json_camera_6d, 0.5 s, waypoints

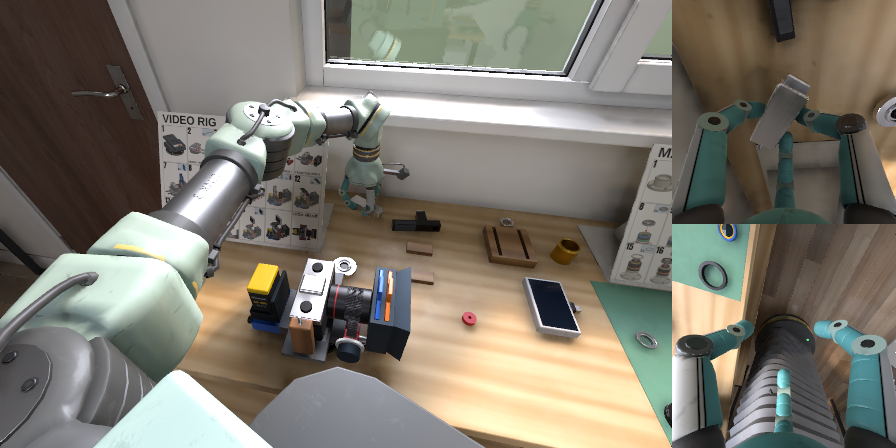R 513 294 246, 0 73 68, -39 62 -68, 78, tips 0 -47 147, 41 23 147, -41 24 146. L 68 -46 804, 0 73 69, 27 66 -70, 35, tips 0 22 144, 29 -16 147, -19 -8 144. Base. Head 33 43. Camera 575, 0 -73 -68
{"right": {"position": [0.513, 0.294, 0.246], "rotation": [0.921, 0.265, -0.284, -0.388, 0.625, -0.678], "gripper": 0.078, "thumb": [0.000, -0.047, 0.147], "index": [0.041, 0.023, 0.147], "middle": [-0.041, 0.024, 0.146]}, "left": {"position": [0.068, -0.046, 0.804], "rotation": [0.963, -0.186, 0.197, 0.271, 0.660, -0.701], "gripper": 0.035, "thumb": [0.000, 0.022, 0.144], "index": [0.029, -0.016, 0.147], "middle": [-0.019, -0.008, 0.144]}, "base": [0.000, 0.000, 0.000], "head": [0.574, 0.751]}

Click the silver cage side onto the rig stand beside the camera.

{"right": {"position": [0.513, 0.293, 0.246], "rotation": [0.923, 0.260, -0.282, -0.384, 0.626, -0.679], "gripper": 0.078, "thumb": [0.000, -0.047, 0.147], "index": [0.041, 0.023, 0.147], "middle": [-0.041, 0.024, 0.147]}, "left": {"position": [0.070, -0.046, 0.804], "rotation": [0.960, -0.192, 0.202, 0.279, 0.654, -0.703], "gripper": 0.019, "thumb": [0.000, 0.015, 0.141], "index": [0.009, -0.003, 0.139], "middle": [-0.008, -0.009, 0.140]}, "base": [0.000, 0.000, 0.000], "head": [0.574, 0.751]}
